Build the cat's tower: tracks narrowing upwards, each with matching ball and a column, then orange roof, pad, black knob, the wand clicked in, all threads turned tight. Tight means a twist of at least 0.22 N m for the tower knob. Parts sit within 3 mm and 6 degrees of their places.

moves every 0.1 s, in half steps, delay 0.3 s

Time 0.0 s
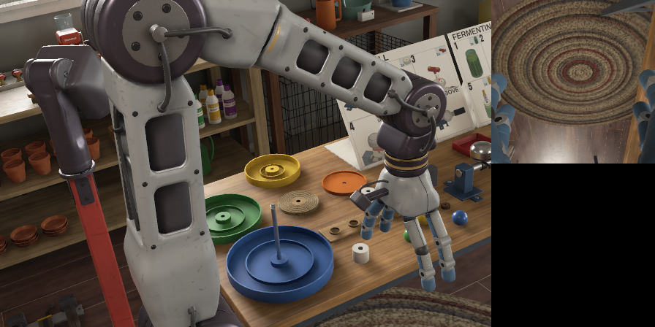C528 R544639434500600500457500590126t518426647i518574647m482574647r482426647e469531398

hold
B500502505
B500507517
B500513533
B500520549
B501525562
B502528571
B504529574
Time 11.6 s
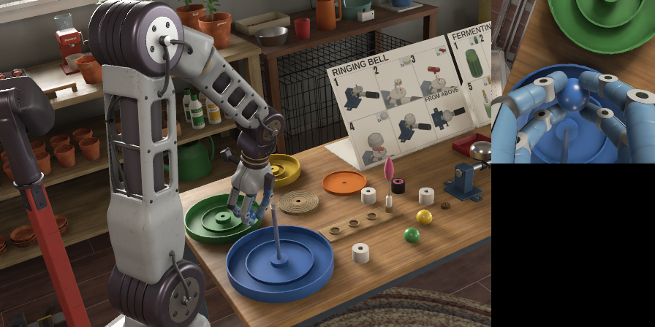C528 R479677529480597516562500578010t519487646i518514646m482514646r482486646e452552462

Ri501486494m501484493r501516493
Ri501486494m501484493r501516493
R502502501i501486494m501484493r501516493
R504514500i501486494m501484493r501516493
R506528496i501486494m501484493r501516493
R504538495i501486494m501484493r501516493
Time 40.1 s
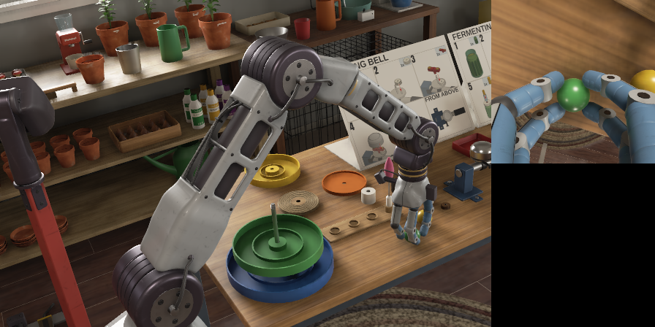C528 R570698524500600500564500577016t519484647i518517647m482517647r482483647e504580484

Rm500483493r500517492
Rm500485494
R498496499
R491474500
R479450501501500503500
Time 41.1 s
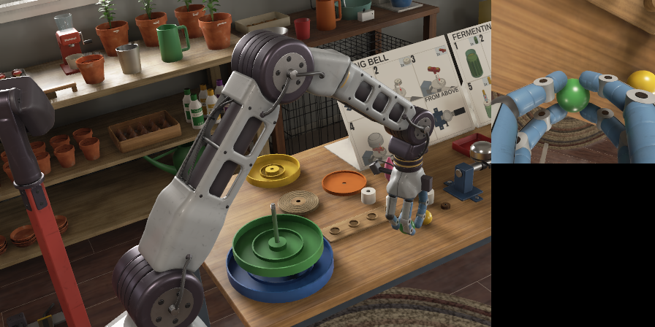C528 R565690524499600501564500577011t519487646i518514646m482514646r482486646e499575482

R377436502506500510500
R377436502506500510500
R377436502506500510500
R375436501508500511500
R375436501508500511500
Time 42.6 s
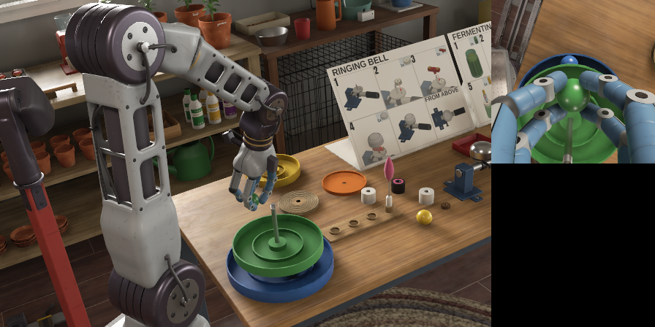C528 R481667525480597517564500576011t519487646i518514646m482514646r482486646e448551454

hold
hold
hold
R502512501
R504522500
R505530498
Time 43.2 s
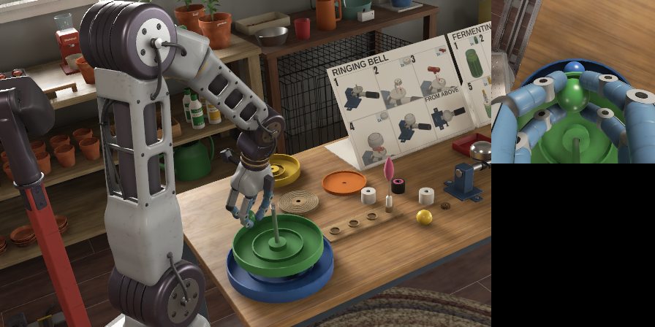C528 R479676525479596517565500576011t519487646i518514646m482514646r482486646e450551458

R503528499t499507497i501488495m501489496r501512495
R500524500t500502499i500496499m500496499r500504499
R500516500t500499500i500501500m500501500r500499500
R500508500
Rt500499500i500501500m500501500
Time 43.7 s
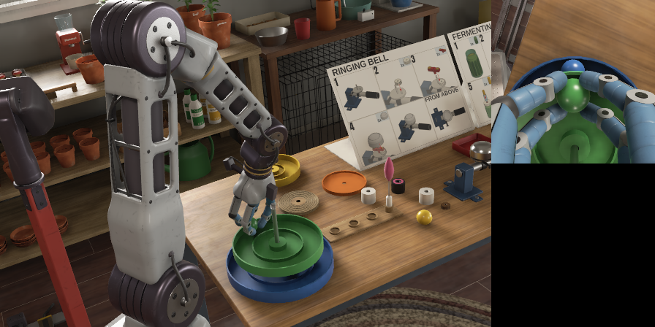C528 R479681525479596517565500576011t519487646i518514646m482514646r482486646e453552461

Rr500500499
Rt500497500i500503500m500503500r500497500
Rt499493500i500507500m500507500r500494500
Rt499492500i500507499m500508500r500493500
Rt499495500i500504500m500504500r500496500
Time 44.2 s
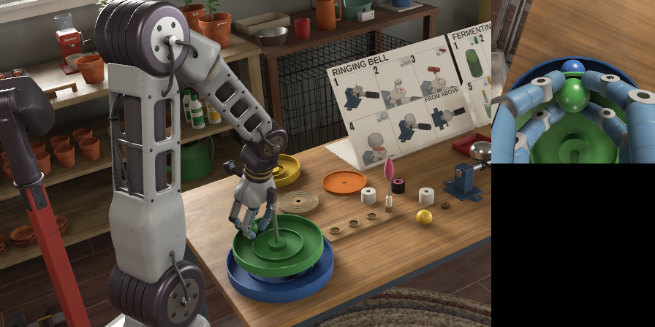C528 R479683525479596517565500576015t520485646i518516647m482516646r482484647e454553463

Rt500499500i500501500m500501500r500499500
R500496500t500498500i500502500m500502500r500498500
R504472502i500502500
R512442508
R540422524497500496500
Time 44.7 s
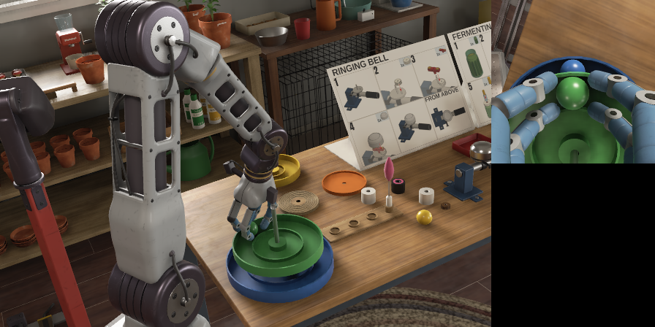C528 R479683525479596517565500576029t519478646i518523647m482523646r482477646e454553463

R572422544495500493500r500499500
R601454563493500492500
R616494572491500491500
R621528575491500491500
R620540574492500489500
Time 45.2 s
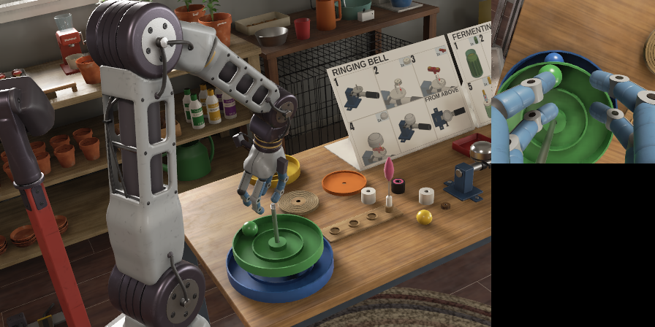C528 R487669529481597516564500576033t519475646i518524647m482525646r482475647e452552459

R621548575492500489500
R621550575493500488500
R621548575493500488500
R619548576493500488500
R613548573492500489500
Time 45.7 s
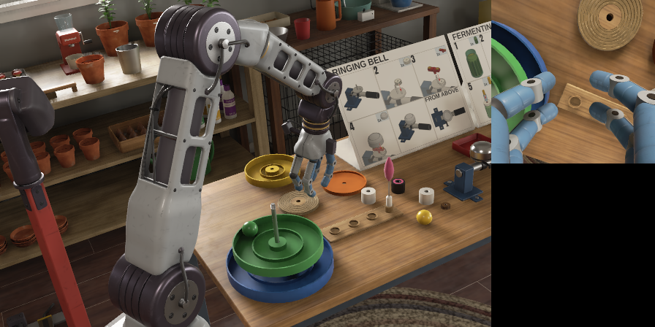C528 R517674548489599508564501577033t519475646i518524647m482525646r482475647e472561482

R603544566494500490500
R582534551495500491500
R557524534
R529512519500500496500
hold
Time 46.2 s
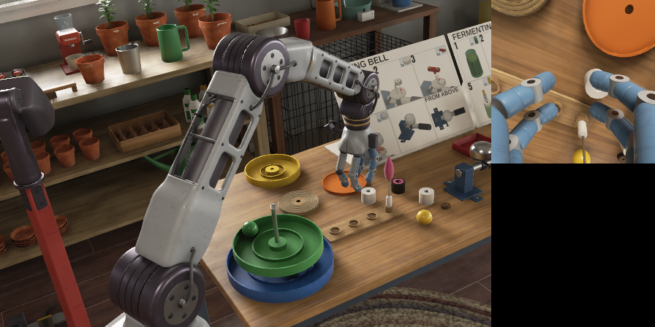C528 R548686568498600501564501577033t519475646i518524647m482525646r482475647e492581502

hold
R500500500
R500502500
R500514500
R499530502
R499540502
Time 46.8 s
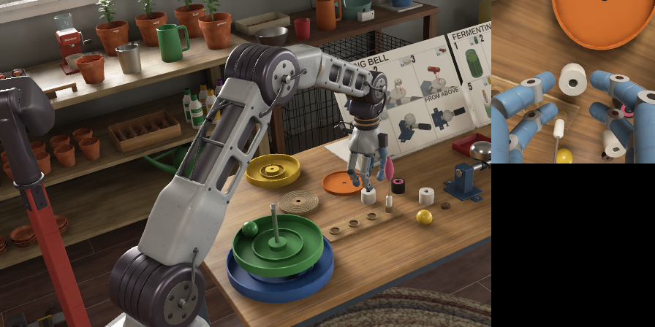C528 R554688571500600500564500576033t519475646i518524647m482525646r482475647e496588506

R499540502t500501500i500498500m500499500r500502500
R500530500t500504500i500495500m500495500r500505500
R500520500
Rt500504500i500495500m500495500r500505500
R500502500t500504500i500495500m500495500r500505500
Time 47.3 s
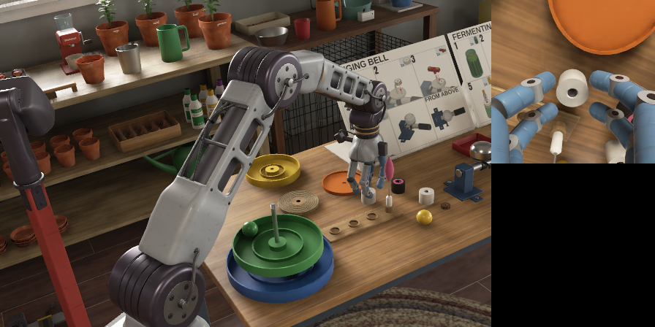C528 R554695571500600500564500576033t519476646i518524647m482525646r482475647e497591508

R500500500t500504500i500495500m500495500r500505500
Rt500504500i500495500m500495500r500505500
Rt500504500i500495500m500495500r500505500
Rt500502501i500500499m500500499r500500499
Rt500503498i500493497m500494497r500507497
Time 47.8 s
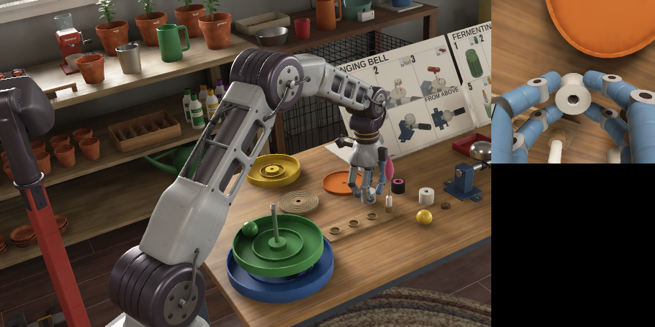C528 R554698571500600500564500576019t519482646i518517647m482518647r482482647e498591508

R500502500t500507497i500487495m500487495r500513495
Rt500510495i500482493m500483493r500518493
Rm500485494
R498496499i500486494m500487495
R491476491
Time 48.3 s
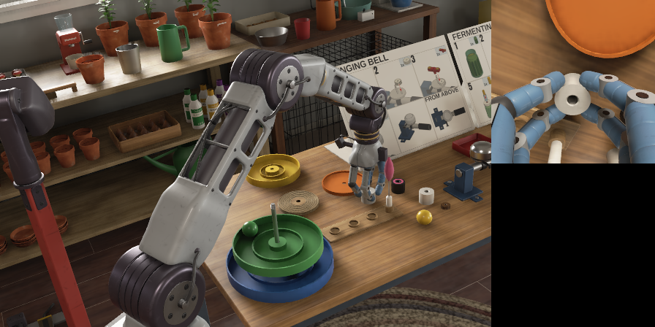C528 R554698571500600500564500576013t519485646i518514646m482515646r482485646e498591508

R477450478t499508497
R451432454
R429428432
R413426418
R409428413
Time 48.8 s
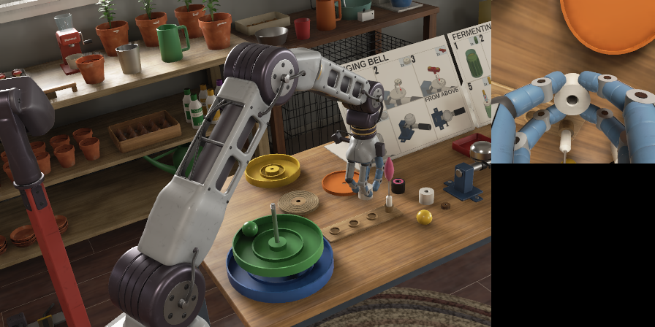C528 R552693569500600500564500576011t519486645i518513646m482513645r482485646e496588506

R407430412
R407430412
R409430413
R409430413
R407430412
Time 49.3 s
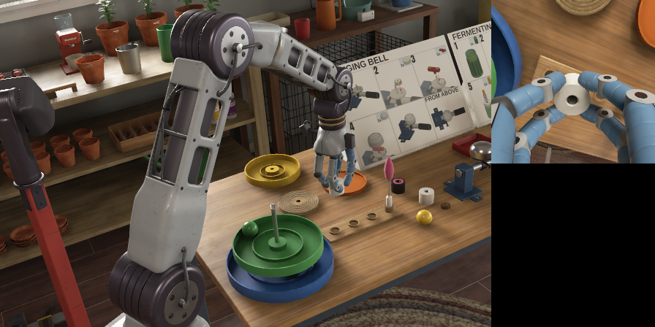C528 R531675550501600501564499577011t519486645i518513646m482513645r482485646e477565487

R407432412
R410440416
R418454422
R435478437
R455498456
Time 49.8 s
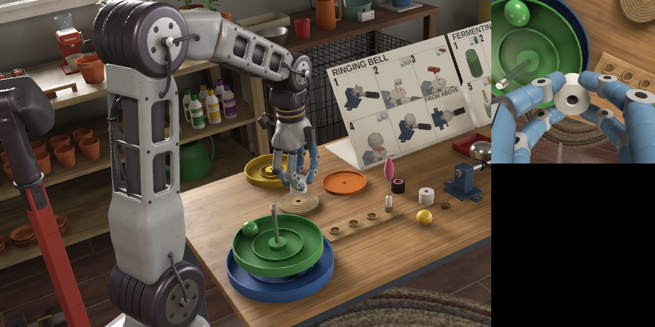C528 R506656525501600501564499577011t519486645i518513646m482513645r482485646e454552461

R477510478
R490510493
R500508500
hold
hold
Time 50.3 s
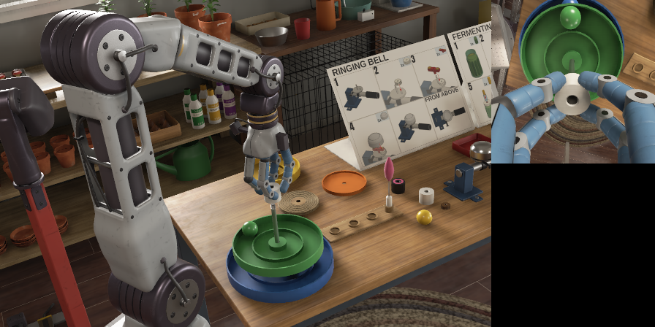C528 R494653513501600501564499577011t519486645i518513646m482513645r482485646e441550445

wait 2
R497504501
R497508501
R498512499
R500512500
R500510500
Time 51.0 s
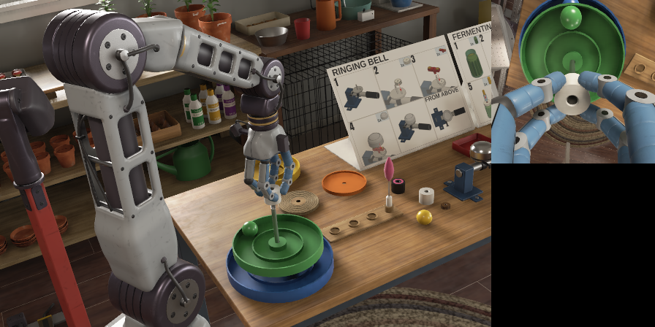C528 R494654513500600500564500576011t519486645i518513646m482513645r482485646e441550445

R500510500
R500510500
R500510500
hold
hold
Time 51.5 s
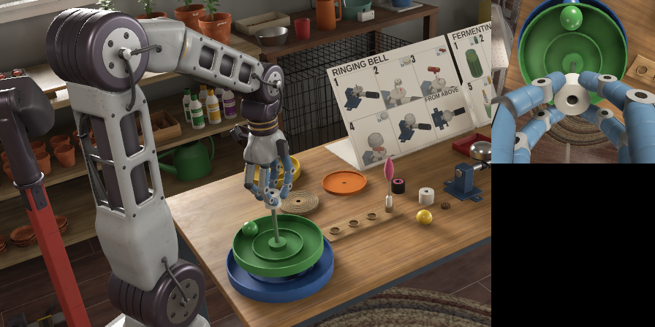C528 R493656513500600500564500577011t519486645i518513646m482513645r482485646e442550446

hold
R500522500
R500546500
R500570500
R501576498
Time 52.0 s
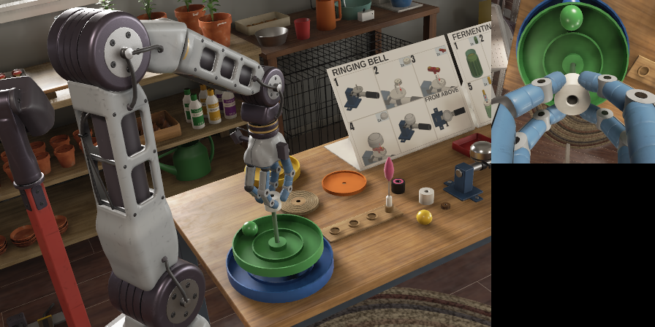C528 R493658513500600500564500576011t519486645i518513646m482513645r482485646e442550447

R500576500
R500566500
R500546500
R499528497
R500512500
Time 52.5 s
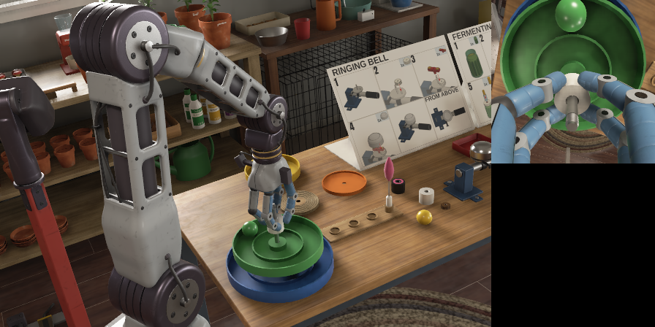C528 R494672513500600500564500576010t519486645i518513645m482513645r482485646e449551455

R500504500
hold
hold
Rt499504499i501492497m501493498r501511496
Rt499481505i500516505m500516505r500486504
Rt499448502i500554502m500548503r500458504
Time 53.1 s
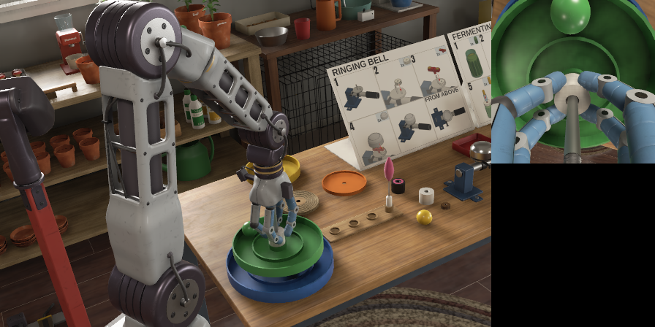C528 R494681513500600500564500576011t519486645i518513646m482513645r482485646e452552459

Rt500422486i500574492m500571493r500424490
Rt500434478i500568483m500568483r500426479
Rt500465482i500544479m500542483
Rt500486489i500523485m500525484r500477485
Rr500492494
hold
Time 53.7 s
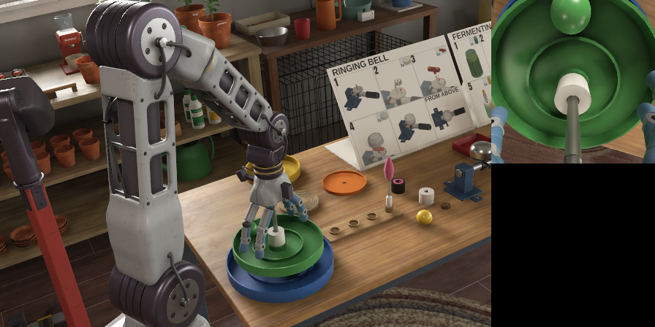C528 R494681513500600500564500576126t518409635i518587640m482585641r482411638e452552459

Rt500497497
R501498503t500501501i500499501m500498501r500501501
R501480516t500505504i500495503m500495503r500506503
R500458536m500495503
R501440572t500505504i500495503r500505503
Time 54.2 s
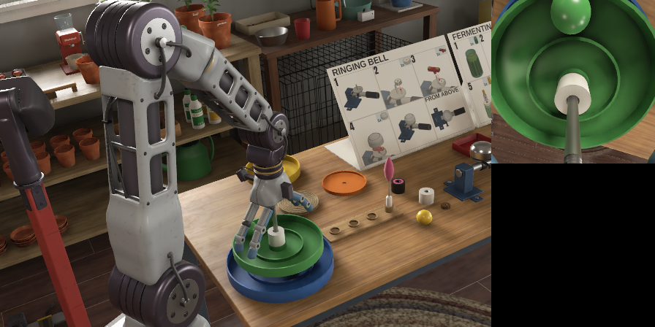C528 R494681513500600500564500576126t518400627i518602629m482600630r482398629e452552459

R501442603t500501501i500498501m500497502r500501501
R502470628t500504503i500494504m500492505r500506504
R501504639t500499499i500499500m500499500r500501500
R501528643t500503502i500495503m500496502r500505503
R501536643t500499500i500501499m500504497r500498498
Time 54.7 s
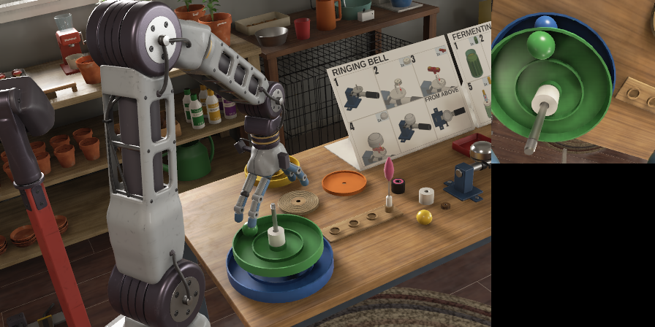C528 R493669529500600500564500576126t518405632i518596633m482594634r482405633e452552461

R504540642
R502542641r500497498
R502540641
R501540643
R502540641
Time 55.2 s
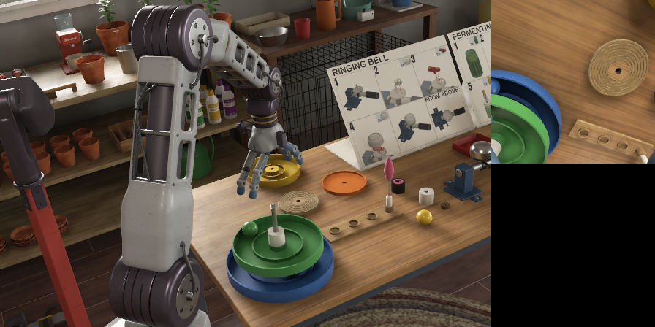C528 R493676565500600499564501576126t518406633i518594634m482593634r482407634e461562489

R502540641
R503540635
R503536626
R503528597
R502520568
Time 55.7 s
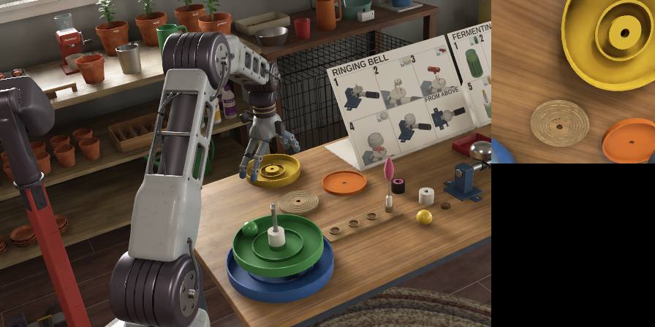C528 R493685597500600499564501576126t518406633i518594634m482593634r482406634e466581517

R500510536
hold
hold
hold
hold
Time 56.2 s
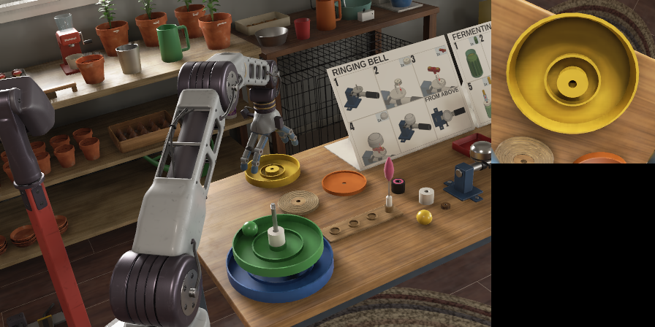C528 R493692620500600499564500577126t518406633i518594634m482593634r482406634e468601533

hold
R502500501
hold
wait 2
R501516498
R501532498
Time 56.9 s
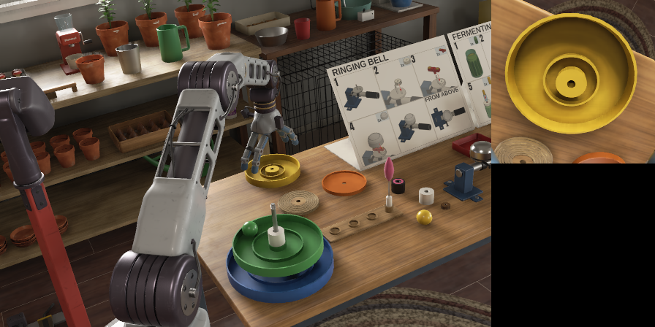C528 R493692620500600500564500577126t518406633i518594634m482593634r482406634e468601533

R499544497
R499540497t500503502i500498501m500498501r500502501
R500532500t500506505i500495504m500494504r500505504
R500520500i500495504r500505504
R500510500t500505504i500495504r500505504
Rt500506504i500494504m500496503r500505504
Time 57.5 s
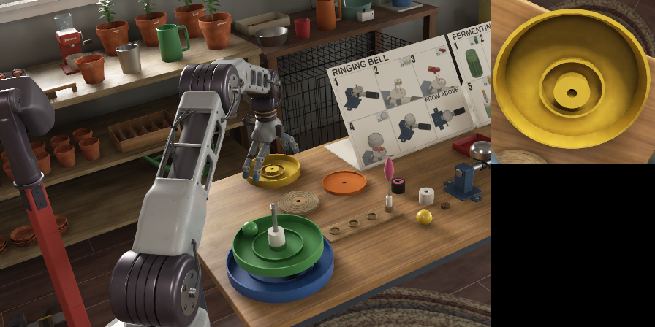C528 R493699619500600500564500577126t518406633i518594634m482593634r482406634e469603534

Rt500506504i500493505m500497503r500507505
Rt500501500i500494504m500497503r500507504
Rt500503501i500495502m500497501
Rt500509504i500485506m500487505r500515506
R500502500t500515507i500476509m500478508r500524509
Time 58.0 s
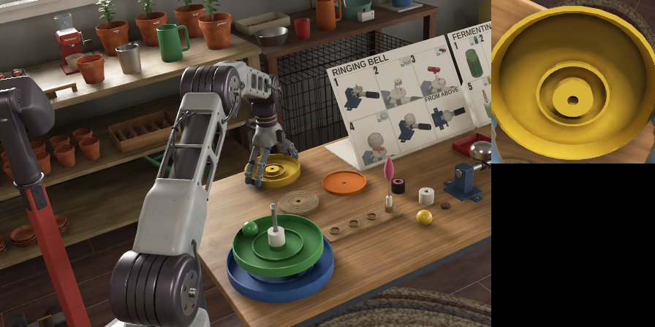C528 R493702619500600500564500577126t518414640i518587639m482587639r482413639e469604535

Rt500517507i500473510m500476509r500527510
Ri500474509r500526509
hold
R501500498
R501480489
R501458471
R499436439
R498432408
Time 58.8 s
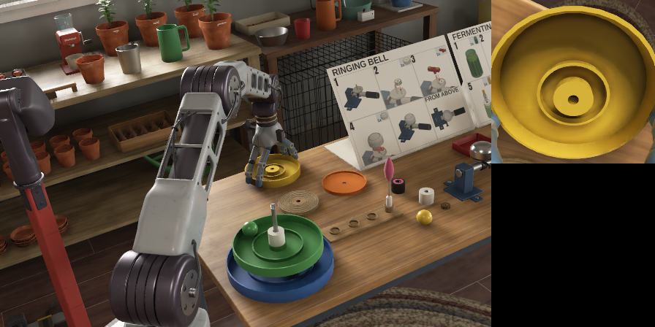C528 R493701619500600500564500577126t519417641i518585640m482584640r482416640e469604534

R498430386
R499434379
R498436377
R498438377
R498438377
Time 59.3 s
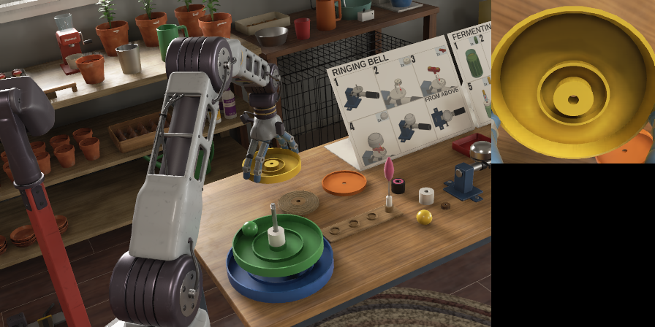C528 R494686599500600501564499577126t519417641i518585640m482584640r482416640e467585520

R498436377
R497436378
R499436379
R499438379
R498440377
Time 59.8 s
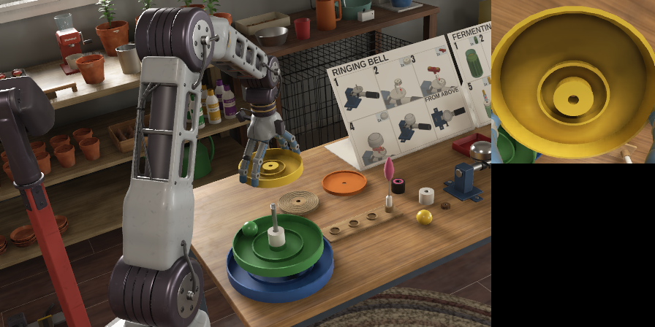C528 R493672570500600501564499577126t519417641i518585640m482584640r482416640e462564493

R500448373
R500458373
R499478375r500524509
R498494386
R500506413
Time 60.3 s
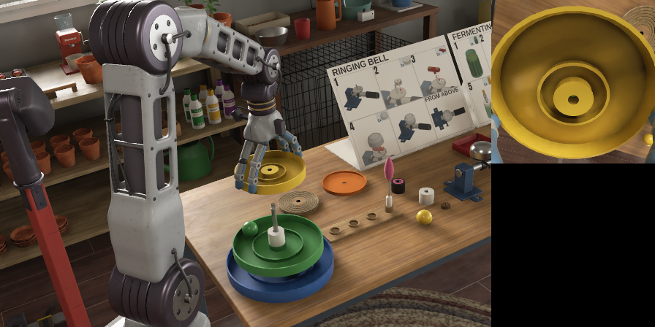C528 R493656536500600501564499577126t519417641i518585640m482584640r482416640e452553464

R501510443
R501514471
R500512491
hold
hold
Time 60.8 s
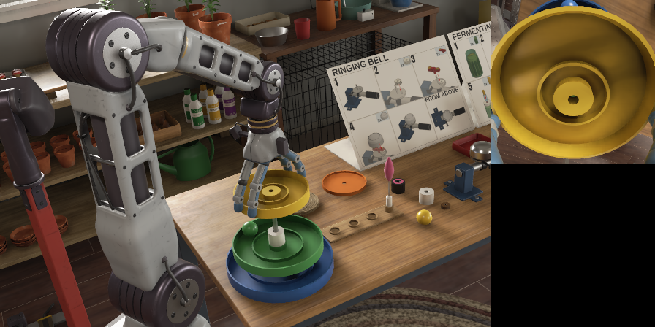C528 R493656513500600501564499577126t519417641i518585640m482584640r482416640e442550446

Rt499515506i500473509
R500500500
hold
R501502498
R501506498
R501508498
R500510500
R500510500r501523508
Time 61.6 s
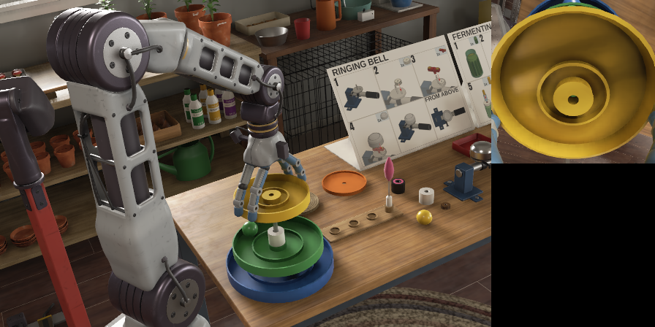C528 R493657513500600500564500577126t518416640i518585640m482584640r482416640e442550446

R500510500
R500508500
R500508500
R498506499
hold
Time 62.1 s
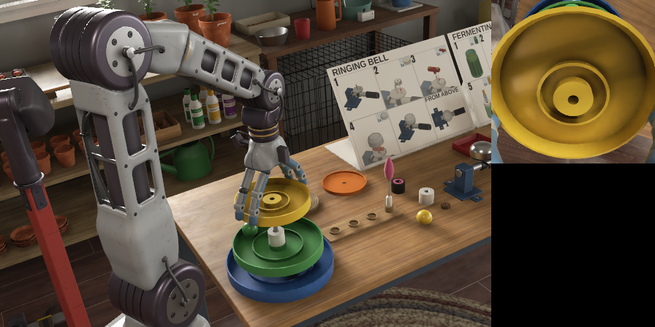C528 R493660513500600500564500576126t518416640i518585640m482584640r482416640e443550447

hold
hold
R500522500
R500546500
R500564500
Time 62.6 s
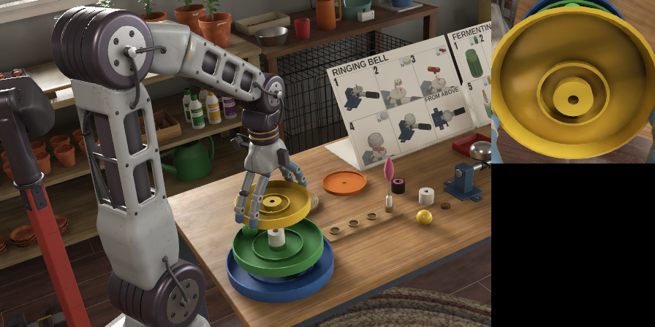C528 R493661513500600500564500576126t518416640i518585640m482584640r482416640e443550448

R500564500t500512505i500480508m500483507r500517507
R500550500t500504502i500493503m500494503r500506503
R500530500t500499500i500501500m500501500r500499500
Rt500499500
R500504500t500500499i500500499m500500499r500500499
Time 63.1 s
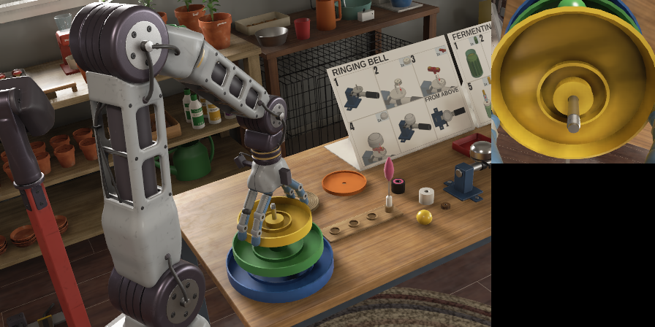C528 R493674513500600500564500576126t518416640i518585640m482584640r482415640e448551454

Rt500500499i500500499m500500499r500500499
Rt500497497i500502497m500502497r500498497
Rt500494495i500505496m500506496r500495496
Ri500505497m500506496
Rt500497498i500503498m500504498
Rm500501500
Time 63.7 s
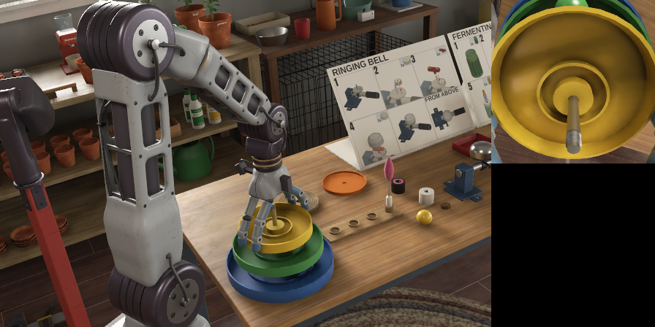C528 R493676513500600500564500576126t518414639i518587638m482587638r482413638e450551456

hold
R500490500
R500480500i500501500
R500466500
R500456500t500501501i500499501m500499501r500501501
R502442501t500504504i500495504m500495503r500504504
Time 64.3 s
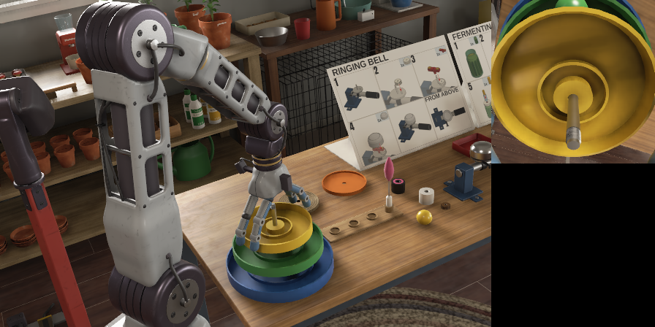C528 R493675513500600500564500576126t518408635i518591635m482592635r482409635e449551456

R504436502500498500500t500508506i500491506m500492506r500508506
R512440503t500510507i500489507m500490507r500511507
R520448505499496502500t500511507i500488508m500489508r500512508
R533460510499492502500t500510506i500490507m500488507r500511507
R544472515500488500500t500509504i500490504m500488504r500510504
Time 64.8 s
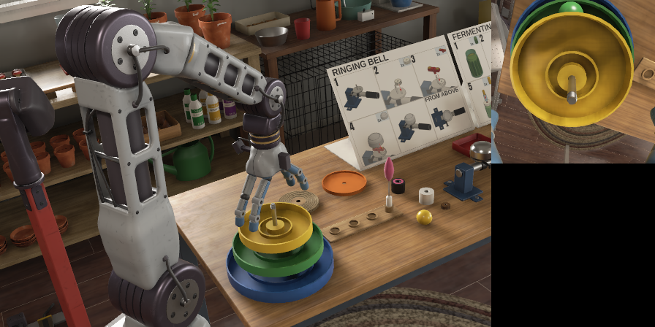C528 R494663513500600500564499577126t518412638i518588638m482588637r482412638e444551449

R557484519498486499500t500508502i500489502m500488502r500511502
R565492521498486499500t500506501i500489501m500489501r500511501
R572500522500484500500t500505500i500489500m500490500r500510500
R571502519500484500500t500505500i500490500m500490500r500510500
R572504522500484500500t500506500i500489500m500489500r500511500
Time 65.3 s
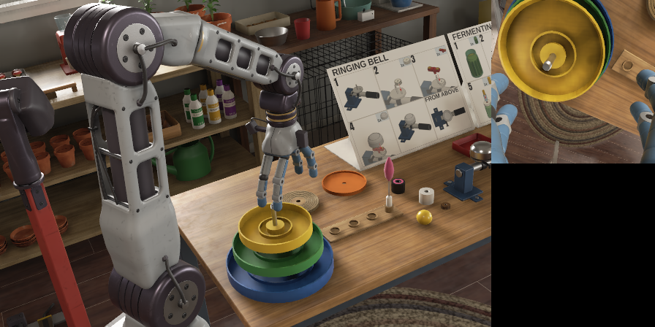C528 R503654516500600500558500582126t518428647i518571647m482570646r482429647e446551451

R569504523501484498500t500508500i500489500m500489500r500511500
R570504521501484498500t500509500i500489500m500489500r500511500
R570504521501484498500t500509500i500489500m500489500r500511500
R572504522500484500500t500509500i500489500m500488500r500511500
R570504521500484500500t500509500i500488500m500488500r500512500
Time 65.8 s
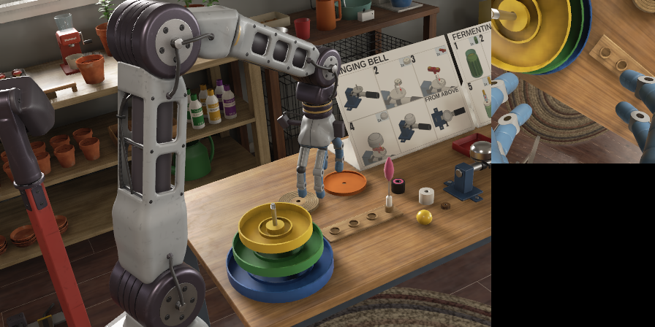C528 R522654522500600500545500590097t518439647i518553647m482553647r482447647e459553462

R570504521500484500500t500509500i500488500m500488500r500512500
R570504521501484498500t500510500i500488500m500488500r500512500
R570504521501484498500t500510500i500488500m500488500r500512500
R570502521501484498500t500509500i500495500m500495500r500505500
R569504523498484499500t500509500i500495500m500495500r500505500
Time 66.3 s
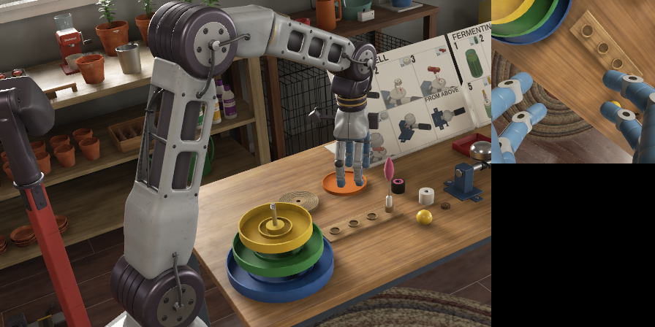C528 R540655527499600500531500595066t518454647i518536647m482535647r482464647e471558470

R570504521498484499500t500510500i500497500r500503500
R572506522500484500500t500511500
R570506521501484498500t500504499i500493499m500493499r500507499
R567510522501486498500t500501500i500499500m500499500r500501500
R565516518501486498500t500501500i500499500r500501500
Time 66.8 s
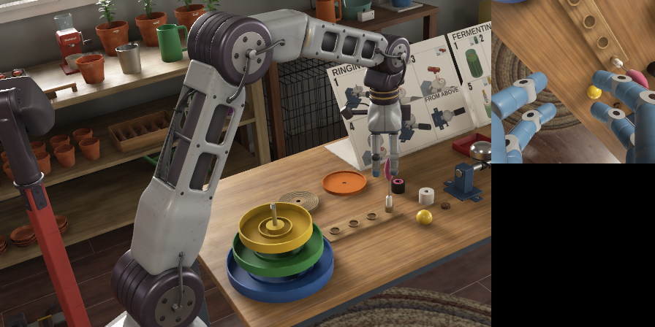C528 R558656533500600499517501598041t518469647i518526647m482526647r482474647e485565478

R556528517500488500500t500503500i500502500r500498500
R545538513500490500500
R532552511500492500500
R523562507
R517568506501496498500
